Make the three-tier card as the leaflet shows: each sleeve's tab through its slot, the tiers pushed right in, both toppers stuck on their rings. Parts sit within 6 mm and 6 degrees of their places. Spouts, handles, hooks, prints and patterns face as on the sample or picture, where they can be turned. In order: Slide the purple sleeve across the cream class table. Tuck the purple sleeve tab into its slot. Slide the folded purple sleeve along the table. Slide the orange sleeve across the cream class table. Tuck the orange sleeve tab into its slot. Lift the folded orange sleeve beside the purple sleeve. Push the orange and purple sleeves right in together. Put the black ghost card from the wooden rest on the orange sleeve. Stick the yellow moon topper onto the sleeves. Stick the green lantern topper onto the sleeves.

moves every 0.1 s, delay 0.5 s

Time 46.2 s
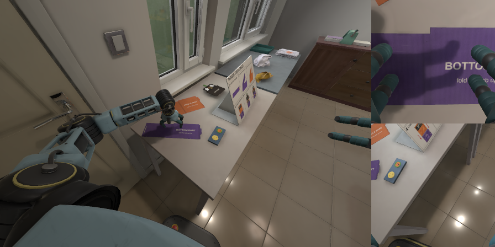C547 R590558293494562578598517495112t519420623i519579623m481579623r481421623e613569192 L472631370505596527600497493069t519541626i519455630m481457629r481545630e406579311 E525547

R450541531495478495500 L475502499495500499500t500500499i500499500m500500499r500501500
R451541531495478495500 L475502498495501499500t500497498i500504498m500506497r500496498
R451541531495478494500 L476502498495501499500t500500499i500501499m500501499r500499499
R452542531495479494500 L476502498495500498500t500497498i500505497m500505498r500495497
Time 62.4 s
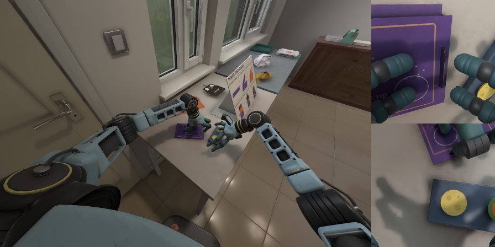C547 R530629345436574521540509591112t519421623i519578623m481579624r481422623e577590258 L515641363534594498594465493033t519525610i519476608m481476608r481525609e435585318 E525547

Li500497503
Lm500497503
Lm500497503
Li500496503
hold
Lm500496503
Li500496503
hold
Li500495503m500496504
L500499499
L500493499m500495504
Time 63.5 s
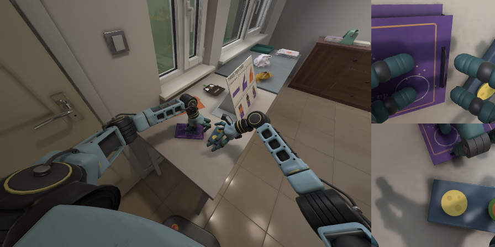C547 R530629346436574521540508591112t519421623i519578623m481579624r481422623e577590258 L515640364535594498594465493033t519525610i519476609m481476609r481525609e435585318 E525547

R499499500 L500479499
R499499499 L499459499m500496502
L499454498i500501499m500501499
R500499498 L500466498i500502498m500503497
hold
L500495499
Li500501499
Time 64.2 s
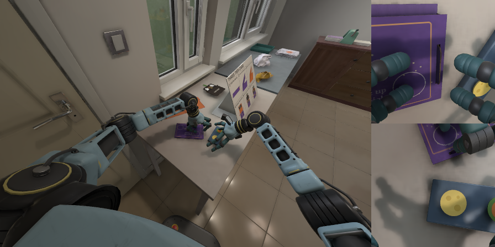C547 R530629345436574521540509591112t519421623i519578623m481579624r481422623e576590257 L515635363535594498594465494036t519525610i519472612m481472613r481525609e434583319 E525547

hold
hold
hold
Lt500503503i500497503m500497503r500503503
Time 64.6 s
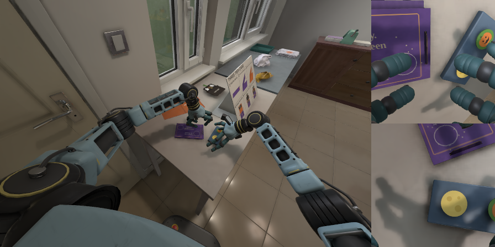C547 R530629345436574521540509591112t519421623i519578623m481579624r481422623e576590258 L515627363535594498594465493034t519525610i519474610m481474610r481525609e434580320 E525547

Lt500518512i500481513m500481512r500519513
Lt500538514i500455514m500455514r500546514
Lt500553505i500444505m500444505r500556505
Lt500550491i500449491m500449491r500551491
Lm500469488r500531488
Lt500515491m500485491
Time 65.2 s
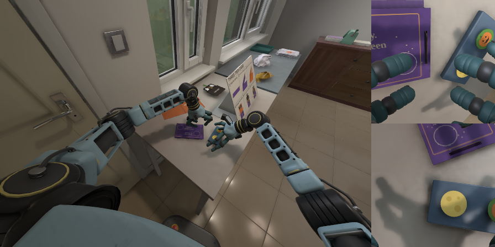C547 R530629345436574521540508591112t519421623i519578623m481579624r481422623e576590257 L515627363535594498593465493038t519527612i519473611m481473611r481527611e433580320 E525547

Li500492494r500507495
hold
R506498493499504500500e510501493 L499499500501501501500t500487508i500512507m500513508r500487508
R515496482499510498500e525507478 L496500500504504502500r500487508
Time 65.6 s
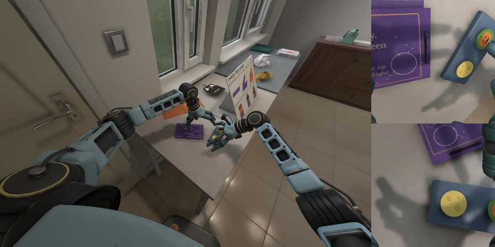C547 R530629345436574521540508591112t519421623i519578623m481579624r481422623e576590257 L515627363535594498593465493112t519585619i519417620m481416620r481584620e433580320 E525547

R524495471498517497500 L493501501507507503500t500488507m500513508r500488507
R529494464498520497500 L492501501508508504500t500495503i500504503m500505503r500495503
R530493461497521497500 L491501501509509504500i500502502m500503502r500497502
R531493462497521497500 L491501502509509505500t500493504i500511505m500510505r500489506
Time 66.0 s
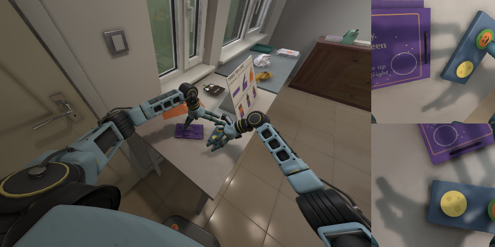C547 R530629345436574521540509591112t519421623i519578623m481579624r481422623e577590257 L515627363535594498593465493112t519594613i519408615m481406613r481594613e434580320 E525547

R530494462497521497500 L490501502509509505500t500497502i500506503m500505503r500495503
R531494463497522496500 L491501502508509504500t500501500i500499499m500499500r500501500
R531494463497522496500 L491501502508509504500m500496498r500504498
R531494463497522496500 L490502502509508504500t500502499
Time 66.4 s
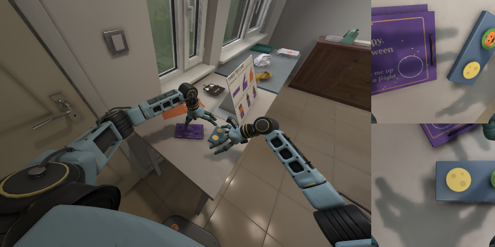C547 R537627337444576531557508582112t519421623i519578623m481579624r481422623e589594244 L513627364532595502594469484112t519580622i519420623m481420622r481581622e432580320 E525547

R531494464497522497500 L490502502509508504500
R530494464497522497500 L490502502509509504500
R531494464497522496500 L491501502508509504500
R531494464497522496500 L491502502508509504500
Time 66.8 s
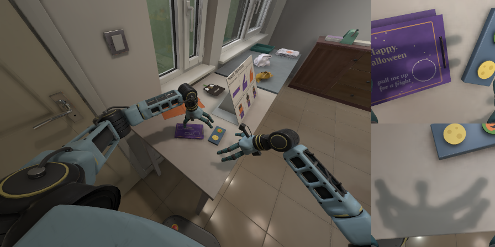C547 R548625325456580542576508565112t519421623i519578623m481579624r481422623e598594229 L510627365527596508593476472112t519578624i519425625m481423624r481577625e429579320 E525547

R531494464497522496500e514479465 L491502502509509504500
R531494464497522496500 L490502502509508505500
R530494464496522496500 L490501502509509505500
R530494464496522496500 L490501502508509504500
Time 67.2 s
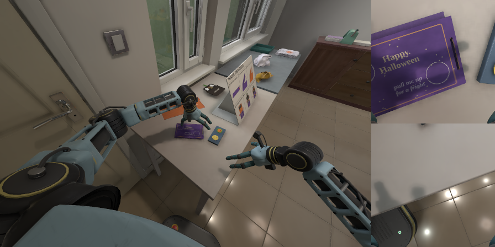C547 R558623313471582549590506543112t519421623i519578623m481579624r481422623e604591215 L506628367524596515590484460112t519579624i519422623m481421623r481579623e426578320 E525547

R525495471497518497500 L492501501507507503500
R516496482
L497500500502502501500
hold
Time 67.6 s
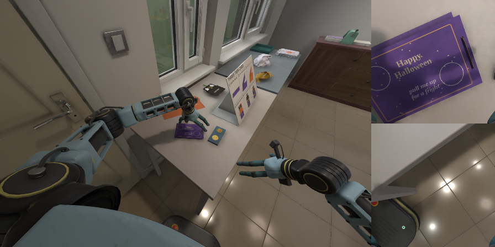C547 R569622302487585552598503519112t519421623i519578623m481579624r481422623e609583203 L503629368521595523586492450112t519579624i519422623m481421623r481579623e424578319 E525547

hold
R500500499
R500500499500500499500
hold
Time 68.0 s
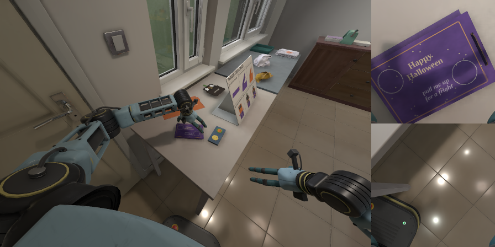C547 R577620293499586551600501501112t519421623i519578623m481579624r481422623e611577197 L501630369520594528583499444112t519579623i519422623m481421623r481579623e422578319 E525547

R499499499
R499499499 L499499500
hold
hold
L498510499
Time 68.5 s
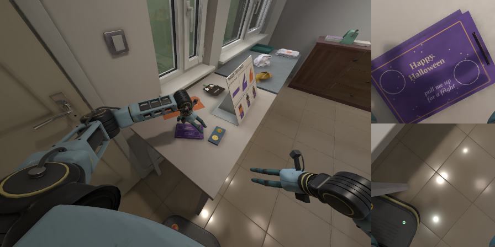C547 R577620293500587550600500500112t519421623i519578623m481579624r481422623e611577197 L501630369520594528582499443112t519579623i519422623m481421623r481579623e421577319 E525547

L498520499
L498524498
L499520499
L499514499
L499509498501499500500
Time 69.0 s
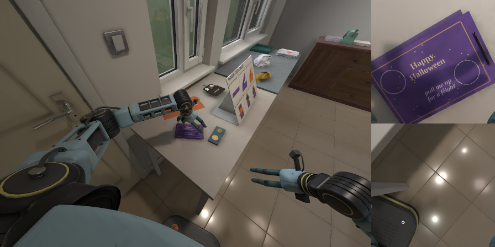C547 R577620293500587550600500500112t519421623i519578623m481579624r481422623e611577197 L501630369520594528582499443112t519579623i519422623m481421623r481579623e421578319 E525547

L499505493501497500500
L498503486500493500500
L495502476500489500500m500502501
L494502467499485500500
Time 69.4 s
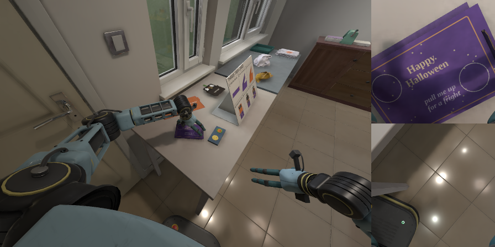C547 R577620293500587550600500500112t519421623i519578623m481579624r481422623e611577197 L500638369520594528582499443112t519579623i519422623m481421623r481579623e422580318 E525547

L493502462500482500500
L493502460500481500500m500502502
L494502460500480500500r500499500
L496502460499480500500m500503502
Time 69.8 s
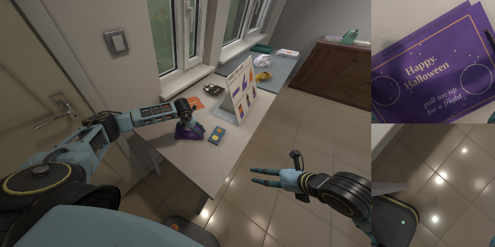C547 R577620293500587550600500500112t519421623i519578623m481579624r481422623e611577197 L500638366518594530586500449112t519579623i519422623m481420622r481579623e421581318 E525547

L502502461499480500500
L507502462499480500500
L512502463500480500500m500504502r500500501
L515502464500480499500
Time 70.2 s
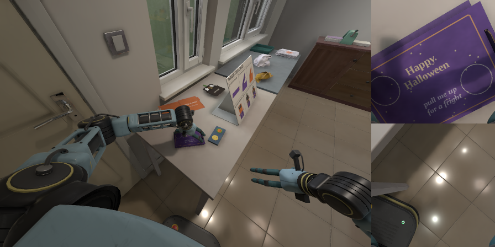C547 R577620293500587550600500500112t519421623i519578623m481579624r481422623e611577197 L498638353511594533594500467112t519579623i519422623m481420623r481579623e418582316 E525547

L517502465500480499500
L518502464499481499500m500504503r500499501e530508503
L518502464499481500500m500505503e532501506
L517502465500481500500e532495509
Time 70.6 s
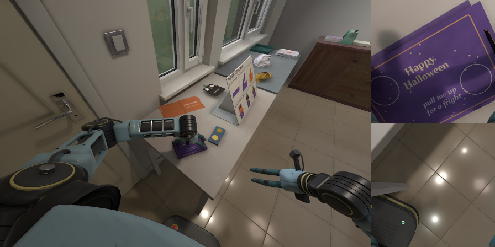C547 R577620293500587550600500500112t519421623i519578623m481579624r481422623e611577197 L499638341504594534599500489112t519579623i519422623m481420623r481579623e421586315 E525547

L514502470500483500500e529493508
L511502476500487500500e523492507
L506502485500492500500m500505503e514494504
hold
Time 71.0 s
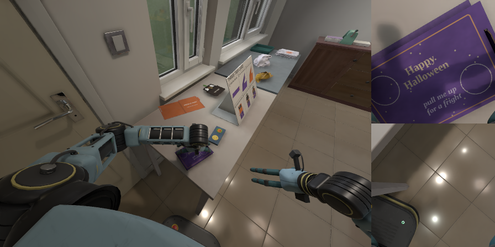C547 R577620293500587550600500500112t519421623i519578623m481579624r481422623e611577197 L505638330497594534599500511112t519579623i519422623m481420623r481579624e430589316 E525547

Lm500505503r500498501
L499502498500499499500
hold
Lm500505502r500497501
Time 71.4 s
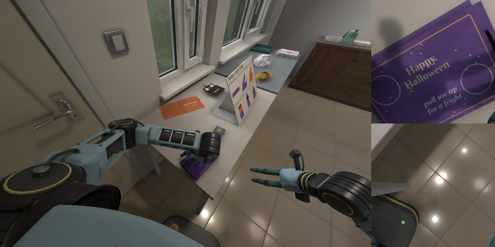C547 R577620293500587550600500500112t519421623i519578623m481579624r481422623e611577197 L509638322491594533596500526112t519579623i519422623m481421623r481579623e439587318 E525547

hold
Rt500487492i500513492m500513491r500487492 L500498499
Rt500485490i500516490m500516489r500484490 L500492499m500505503e502489506
Rt500488491 L500483499e502481510
L499475500m500503502r500499501e502473513
R505501502500501500500i500502498r500498498 L503471498502503500500m500498499r500501500e507472512
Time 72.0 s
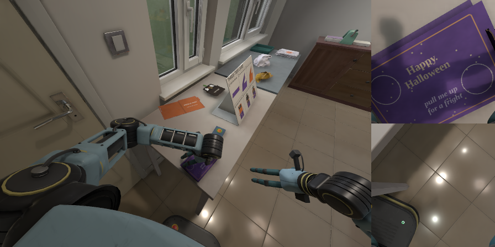C547 R577620293500587550600500500112t519421623i519578623m481579624r481422623e611577197 L509638321490594532596500528112t519579623i519422623m481421623r481579623e439586318 E525547

R515503507499503500500 L512473494504510500500m500496498e514472511
R524505511498504501500 L521477491506516500500e520476508
R530506514498505501500 L526479490507519500500e524480505
R532506515498505500500 L527480490508520500500
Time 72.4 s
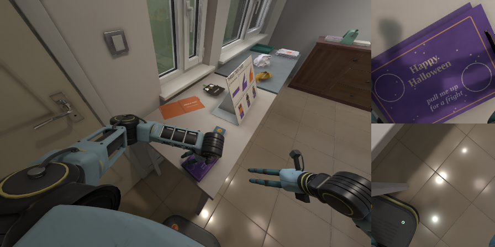C547 R577620293500587550600500500112t519407614i519594614m481594614r481406614e611577197 L509634321491594533596499528112t519579623i519422623m481426626r481577624e440581320 E525547

R532506515498505500500 L527480490508521499500
R531506515497505500500 L527480489508521499500
R531506515498506500500 L527480489507521499500
R532506516498506500500 L528480489507521499500
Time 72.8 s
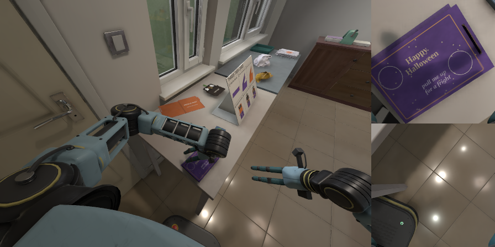C547 R584622296501587549600501497112t519407614i519595613m481594613r481406613e611578198 L515626319496592539599498514112t519579623i519422623m481422624r481578624e445573323 E525547

R532506516498505500500 L527480489508521499500
R532506515498505500500 L527480490508521499500
R531506515498505499500 L527480490508521499500
R525505512498505499500 L522483492506517499500
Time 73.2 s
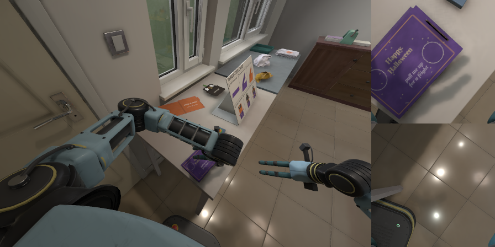C547 R594624301503589546600501491112t519407614i519595613m481594613r481406613e610580202 L524619316507588547599498490112t519579623i519422623m481422624r481578624e452569324 E525547

R515503508 L513490494
L505495497502505499500
hold
R499499499
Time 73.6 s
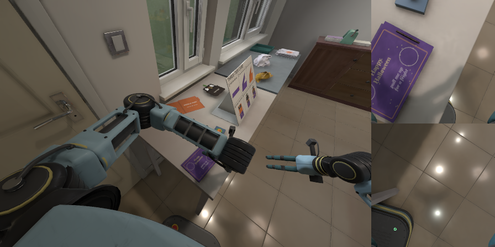C547 R606627306505590543599502485112t519407614i519595613m481594613r481406613e609582207 L534612312519584551594499466112t519579623i519422623m481422624r481578624e458564323 E525547

hold
hold
hold
L499500500
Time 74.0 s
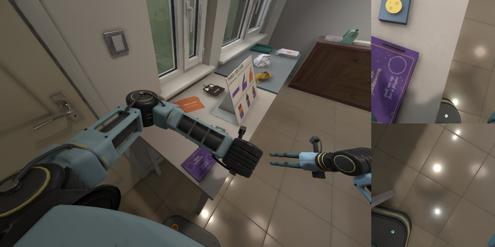C547 R610628308507591542598501482112t519407614i519595613m481594613r481406613e609583209 L538610311525582552590500457112t519579623i519422623m481422624r481578624e460563323 E525547

R498499500 L498500500
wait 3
B500501501
B497506507
B491517519
B484530533
B479541545
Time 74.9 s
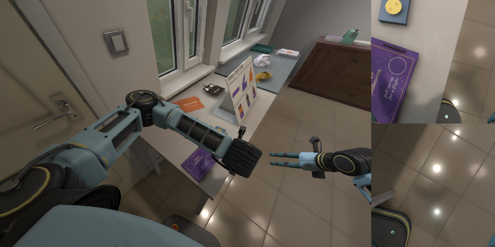C547 R610628308507591542598501482112t519407614i519595613m481594613r481406613e609583209 L538610311525582552590500457112t519579623i519422623m481422624r481578624e459563323 E525547

R494496500 B474548554
B471552559
B470554561
B472552559
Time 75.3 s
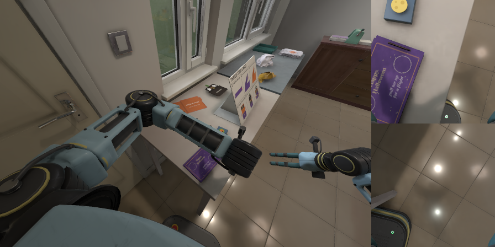C547 R608628309506591542598501482112t519407614i519595613m481594613r481406613e604583211 L536610311524582552590500457112t519579623i519422623m481422624r481578624e452563323 E525547

B474548554
B478541546
B484531535
L502500499 B490519522
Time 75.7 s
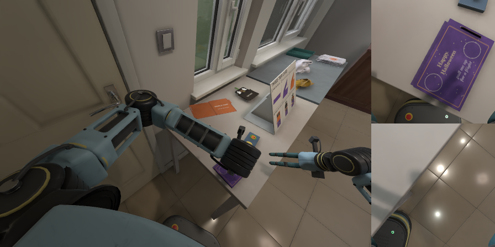C547 R609627308507591542598501482112t519407614i519595613m481594613r481406613e606583211 L537610311525582552590499457112t519579623i519422623m481422624r481578624e453563322 E525547

B497507510
B506497511
B517490524
B527486541
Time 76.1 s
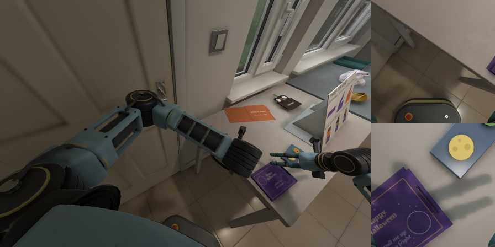C547 R610627308507591542598500482112t519407614i519595613m481594613r481406613e609583210 L538610311525582552590499457112t519579623i519422623m481422624r481578624e458563322 E525547

B535484555
R499500502 B540482564
B543480568
B542480567
